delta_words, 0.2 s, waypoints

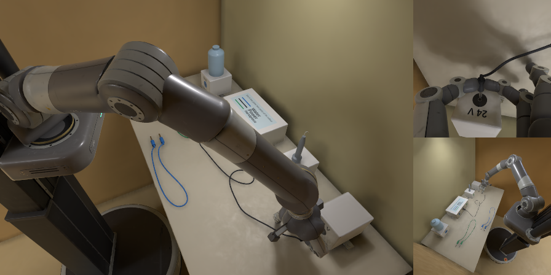R 261 767 316, 29 96 -1, -42 14 90, 6, tips 0 -17 158, 30 92 177, 0 12 161, -30 92 177. Base. Camera 816, -3 72 69, 100 3 0

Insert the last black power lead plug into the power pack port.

R right 7 away 4 tipaway 0 close 6t500510494i500502500m500482490r500502499 B500500500
